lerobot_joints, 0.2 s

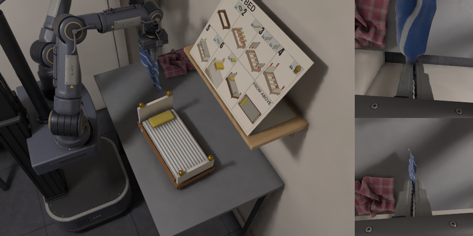R joints -64 52 -64 75 25 81 95, 485 -14 1021, 0 0 -100, -100 -1 0, 3. L joints 28 40 68 84 -52 94 -48, 484 177 1021, 0 -1 -100, -100 -1 0, 2. Torso joints 461. Base. Camera 138 -1022 2019, 25 54 -81, 91 -40 1
{"right_j1.pos": -64.2, "right_j2.pos": 51.8, "right_j3.pos": -63.6, "right_j4.pos": 74.6, "right_j5.pos": 25.3, "right_j6.pos": 81.4, "right_j7.pos": 95.5, "right_grip.pos": 3, "left_j1.pos": 27.8, "left_j2.pos": 39.5, "left_j3.pos": 68.0, "left_j4.pos": 84.1, "left_j5.pos": -51.5, "left_j6.pos": 94.0, "left_j7.pos": -47.6, "left_grip.pos": 2, "t1.pos": 460.6, "forward.pos": 0.0, "left.pos": 0.0, "turn_left.pos": 0.0}

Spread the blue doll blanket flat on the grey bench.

{"right_j1.pos": -62.9, "right_j2.pos": 52.2, "right_j3.pos": -63.3, "right_j4.pos": 74.2, "right_j5.pos": 25.5, "right_j6.pos": 81.0, "right_j7.pos": 94.7, "right_grip.pos": 4, "left_j1.pos": 27.2, "left_j2.pos": 40.3, "left_j3.pos": 67.3, "left_j4.pos": 82.9, "left_j5.pos": -52.1, "left_j6.pos": 94.2, "left_j7.pos": -48.3, "left_grip.pos": 4, "t1.pos": 460.6, "forward.pos": 0.0, "left.pos": -0.1, "turn_left.pos": 0.0}
